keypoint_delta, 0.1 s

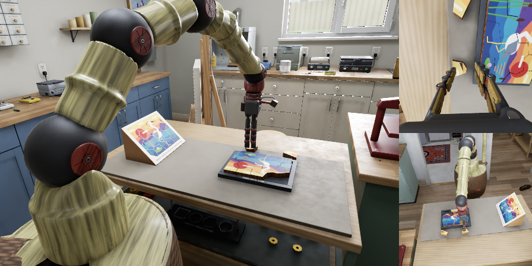R 204 435 966, 0 100 -1, -34 -1 -94, 52. Base. Camera 1359, -1 38 93, 100 3 0

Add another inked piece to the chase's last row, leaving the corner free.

R501503516500500502500502502 B500500500
